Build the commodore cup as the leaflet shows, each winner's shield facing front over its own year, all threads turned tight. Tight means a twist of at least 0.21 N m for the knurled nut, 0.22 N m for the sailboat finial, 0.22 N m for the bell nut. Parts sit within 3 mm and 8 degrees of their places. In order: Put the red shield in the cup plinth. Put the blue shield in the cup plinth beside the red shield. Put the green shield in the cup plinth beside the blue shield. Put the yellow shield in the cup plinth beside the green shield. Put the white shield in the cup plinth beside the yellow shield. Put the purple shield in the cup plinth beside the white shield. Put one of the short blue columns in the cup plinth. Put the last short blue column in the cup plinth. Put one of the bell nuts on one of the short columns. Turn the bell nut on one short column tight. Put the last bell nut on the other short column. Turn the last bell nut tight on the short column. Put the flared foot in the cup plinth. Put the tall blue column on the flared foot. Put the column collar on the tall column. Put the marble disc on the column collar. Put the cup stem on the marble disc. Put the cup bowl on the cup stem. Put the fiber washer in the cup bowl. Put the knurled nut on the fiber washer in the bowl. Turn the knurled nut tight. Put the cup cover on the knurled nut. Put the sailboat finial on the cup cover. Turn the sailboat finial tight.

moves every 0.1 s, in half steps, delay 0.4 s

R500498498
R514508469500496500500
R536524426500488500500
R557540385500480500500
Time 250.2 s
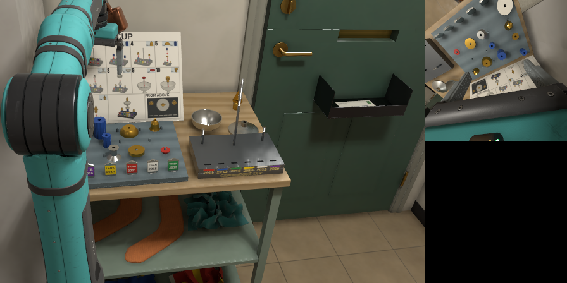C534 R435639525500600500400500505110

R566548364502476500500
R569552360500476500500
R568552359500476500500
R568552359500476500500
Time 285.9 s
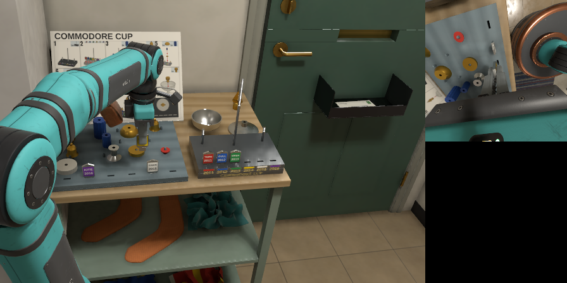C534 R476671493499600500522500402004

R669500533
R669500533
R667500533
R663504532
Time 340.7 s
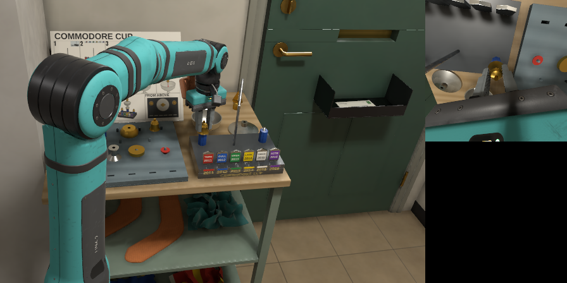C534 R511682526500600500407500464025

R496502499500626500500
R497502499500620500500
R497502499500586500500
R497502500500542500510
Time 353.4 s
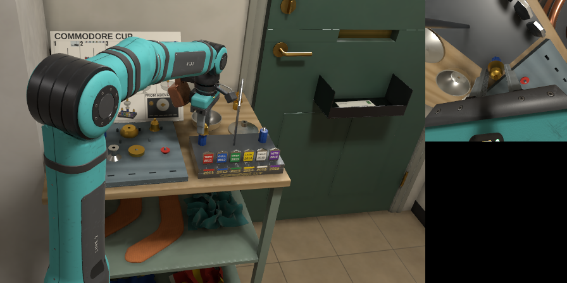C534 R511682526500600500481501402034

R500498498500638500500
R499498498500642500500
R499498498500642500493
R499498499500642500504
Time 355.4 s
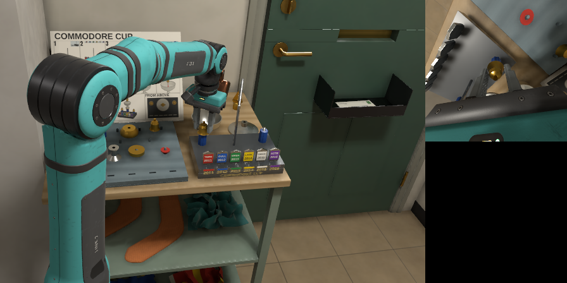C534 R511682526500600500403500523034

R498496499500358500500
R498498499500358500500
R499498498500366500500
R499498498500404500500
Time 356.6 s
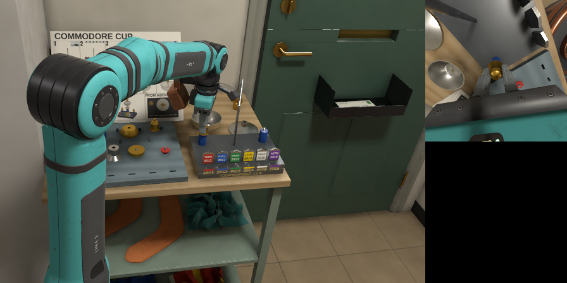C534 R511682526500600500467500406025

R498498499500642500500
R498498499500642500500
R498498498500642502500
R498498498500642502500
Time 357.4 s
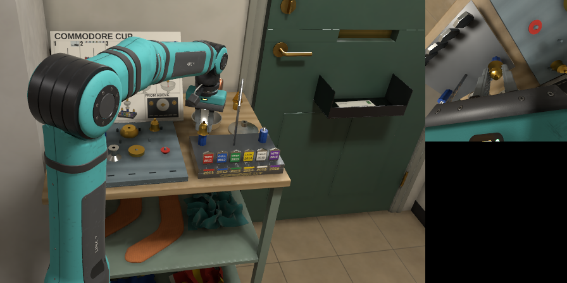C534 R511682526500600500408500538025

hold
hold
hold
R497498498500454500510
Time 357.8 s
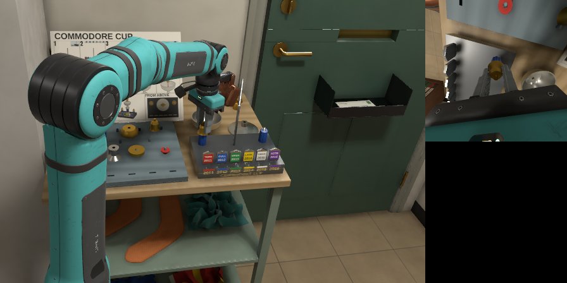C534 R511682526500600500439500579025

R497498498500410500509
R497496497500372500500
R499496499500362500500
R499496498502358499500
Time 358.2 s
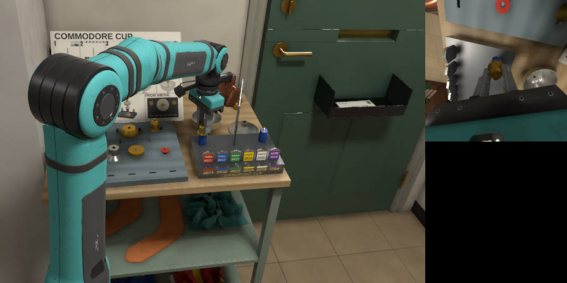C534 R511682526500600500436500577028

R499498498502358499500
R498498498500358500500
R498498498500358500500
R498498499500358500500
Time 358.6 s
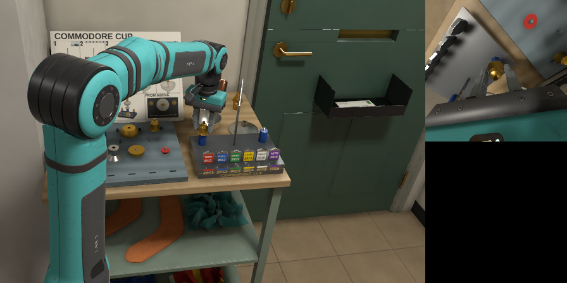C534 R511682527500600500401500513034

R498498499500358500500
R498496499500358500500
R499496498500366500500
R499496498500404500500
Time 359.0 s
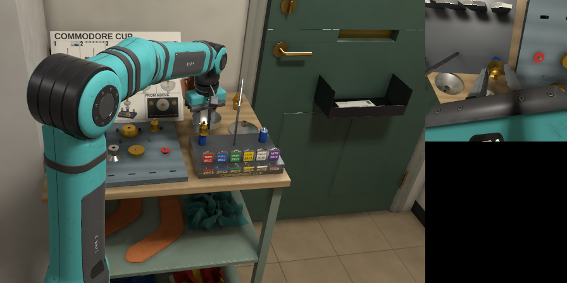C534 R511682526500600500423501436034

R499498498500456500493
R500498498500526500500
R500498498500584500500
R500498498500622500493
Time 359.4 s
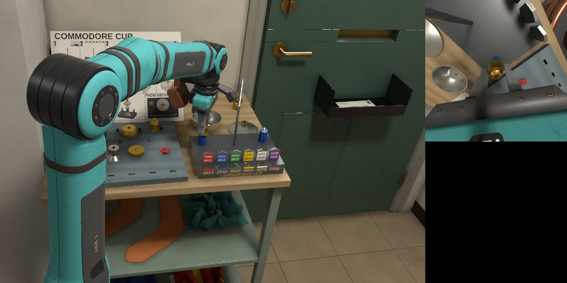C534 R511682526500600501487501401034

R498498499500638500500
R497498499500642500500
R499498498500642500500
R499498499501642501493
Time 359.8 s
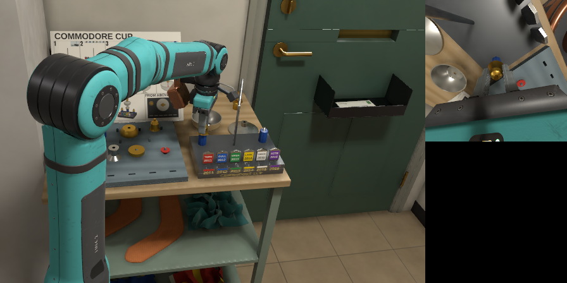C534 R511682526500600500458500409026

R498498499502642501504
R498498499502642501500
R498498498500642500500
R498498498500642502500
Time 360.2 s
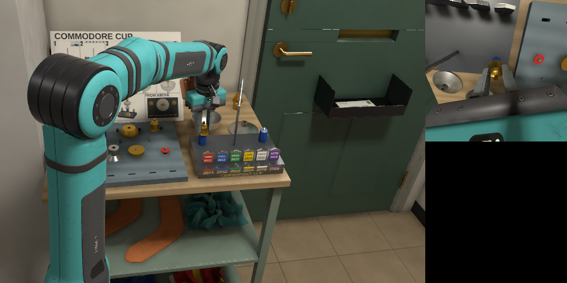C534 R511682526500600500405500468025

R498498499501634502500
R497498499500596500500
R497498500500546500510
R497498500500474500509
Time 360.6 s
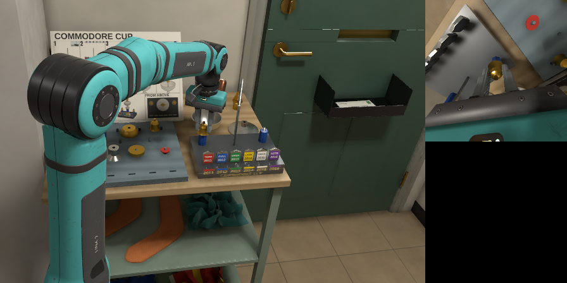C534 R511682526500600500412500547025

R498498499500416500500
R498498499500378500500
R497496497500362500500
R498496497500358500500
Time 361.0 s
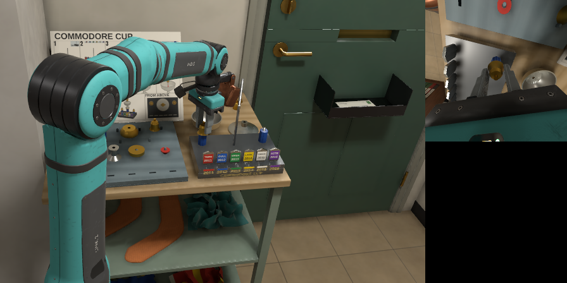C534 R511683527500600500435500576034

R499496498502358499500
R500498498502358500500
R498498498500358500500
R499498498500358500500
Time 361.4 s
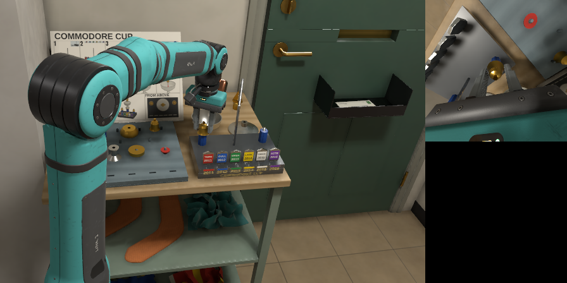C534 R511682527500600500401500513034

R498498499500358500500
R498498499500358500500
R499498498500366500500
R499498498500404500500
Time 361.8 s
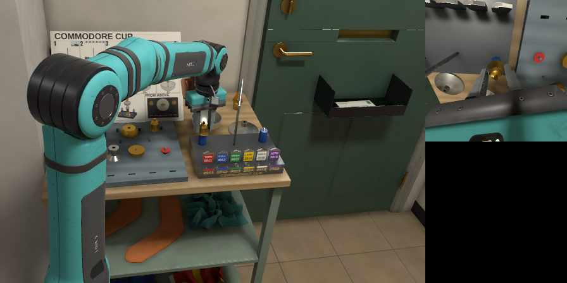C534 R511682526500600500423500436034

R499496498500456500493
R500496498500528500500
R498498498500586500493
R498498498500622500500
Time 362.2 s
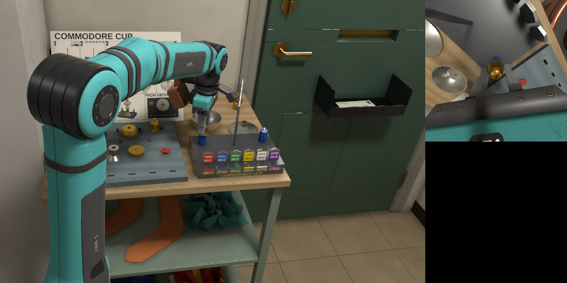C534 R511683526500600500487500401034

R498498499500638500493
R497498499500640500500
R499498498500642500500
R499498499500642500500
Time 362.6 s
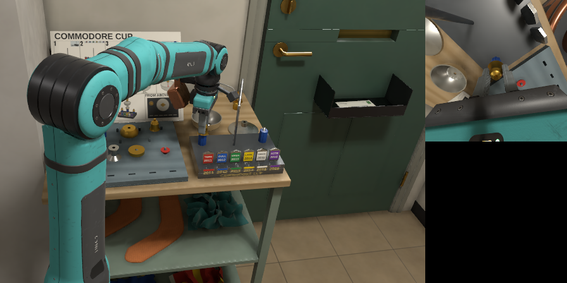C534 R511682526500600500458500409026

R498498499500642500500
R498498499500642500500
R498498498500642500500
R498498498500642500500
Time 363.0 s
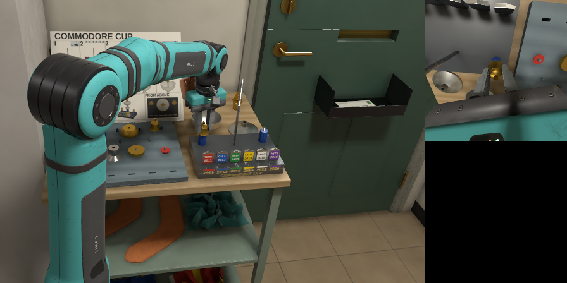C534 R511682526500600500405500468025

R498498499500634500500
R497498499500596500500
R497498500500552500500
hold
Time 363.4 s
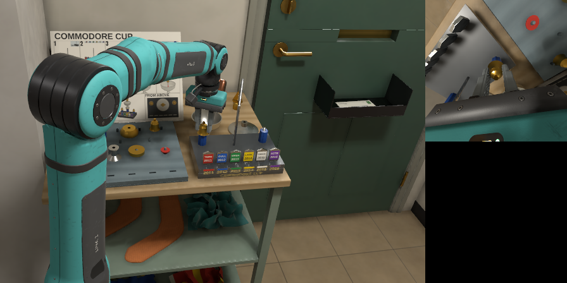C534 R511683526500600500412500547025

hold
hold
hold
R498498499500454500510
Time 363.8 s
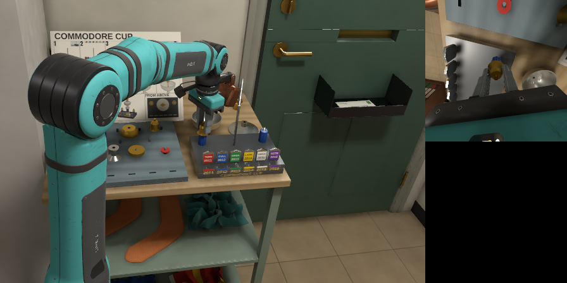C534 R511683526500600500439500579025

R498498499500410500508
R497498497500372500500
R497498497500362500500
R498496497501358502500
R499496498500358500500
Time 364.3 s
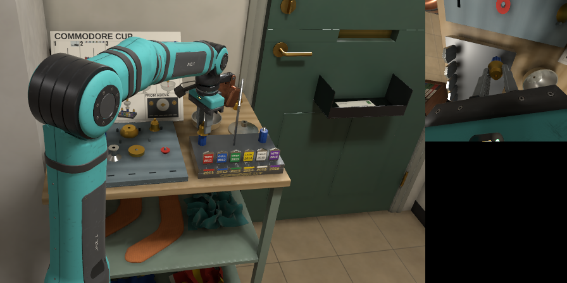C534 R511683526500600500431500572035

R500496500502358500500
R498498500502358500500
R498498499500358500500
R498498499500358500500
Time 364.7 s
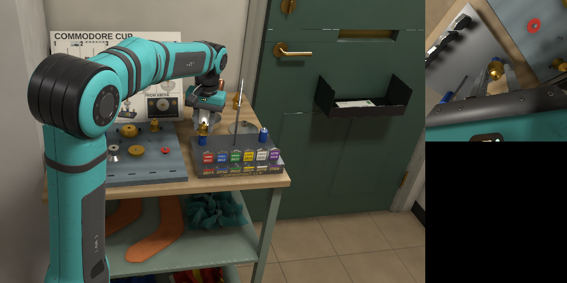C534 R511683526500600500400500502033

R498498499500358500500
R499498498500366500500
R499498498500404500500
R499498498500456500493
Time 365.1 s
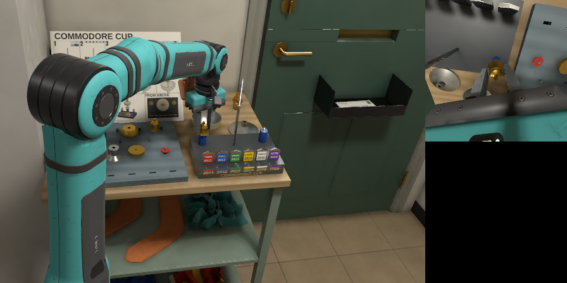C534 R511683527500600500430500429033

R500498498500528500500
R498498498500586500500
R498498498500622500493
R498496499500638500500
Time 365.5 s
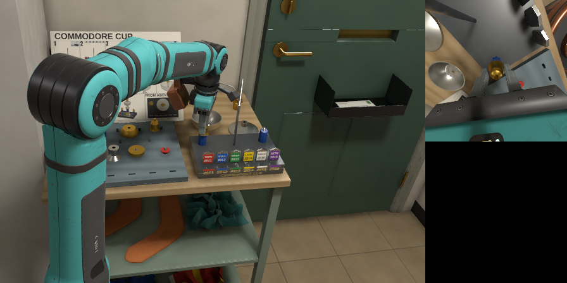C534 R511683527500600500487500401033

R497496499500642500493
R497496500500644500504
R497496500500642500500
R497496501502642501500
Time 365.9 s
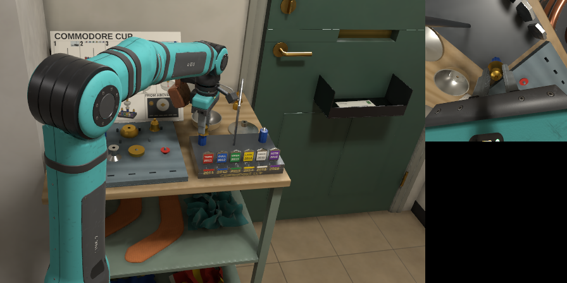C534 R511683526500600500449500414026

R498498499502642501500
R498498500502642500500
R498498500502642500500
R498498501500634500500
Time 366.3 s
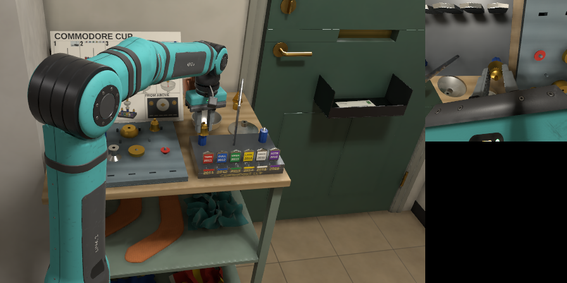C534 R511683526500600500402500478026

R497496499500596500500
R497496500500546500510
R497496500500474500508
R498496499501416498500
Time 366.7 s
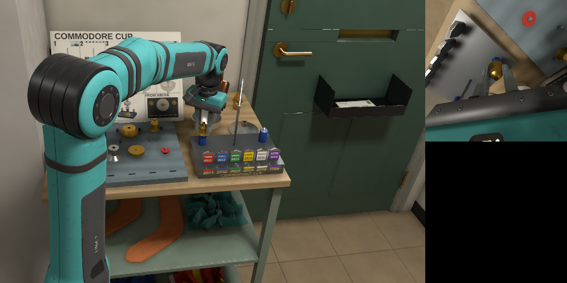C534 R511683526500600500417500556026

R498498499501378498500
R499498498500362500500
R499498498500358500500
R499498498500358500500
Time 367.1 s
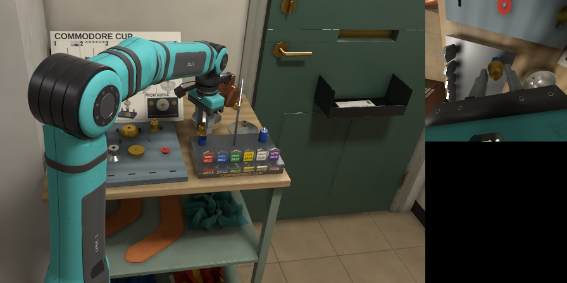C534 R511683527500600500430500572034

R500498498500358500500
R498498498500358500500
R499498498500358500500
R498498499500358500500
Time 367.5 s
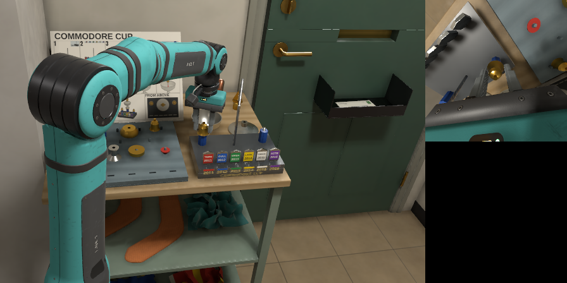C534 R511683527500600500400500502034

R498496499500358500500
R499496498500366500500
R499498498500404500500
R499498498500456500493
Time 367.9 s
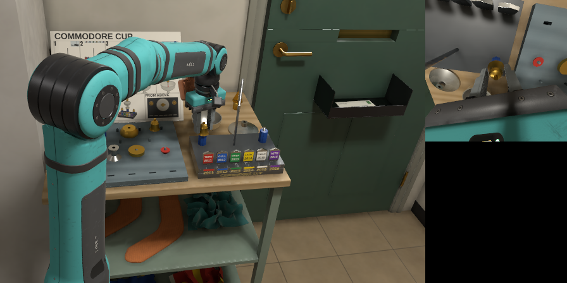C534 R511683526500600500430500429034

R498498498500528500500
R498498498500586500493
R498498498500622500493
R498498499500638500500
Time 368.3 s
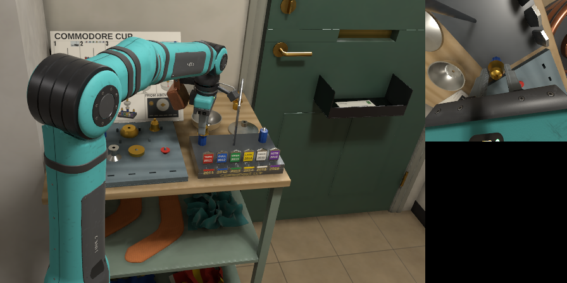C534 R511683526500600501491501400034

R497498499501640502493
R499498498501642502504
R499498499501642501500
R498498499500642500500
